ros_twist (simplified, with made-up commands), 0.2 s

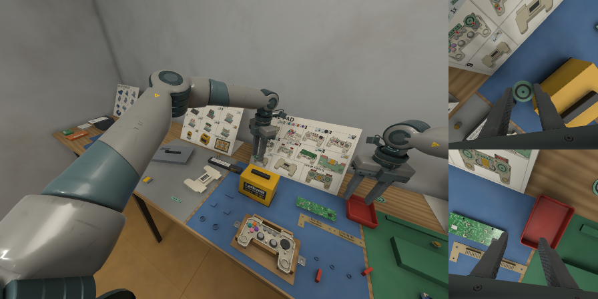R 645 -283 94, -1 1 -100, 6 -100 -1, 55. L 721 100 125, 1 0 -100, -72 -69 -1, 37. Base. Camera 139 32 545, 77 31 -56, 38 -93 0

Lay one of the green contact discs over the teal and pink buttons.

right_twist: {linear: {x: 0.158, y: -0.170, z: -0.001}, angular: {x: 0.01, y: -0.02, z: -0.68}}
right_gripper: {position: 0.055}
left_twist: {linear: {x: -0.192, y: -0.040, z: 0.110}, angular: {x: -0.02, y: 0.03, z: -0.27}}
left_gripper: {position: 0.036}
cmd_vel: {linear: {x: 0.000, y: 0.000}, angular: {z: 0.00}}
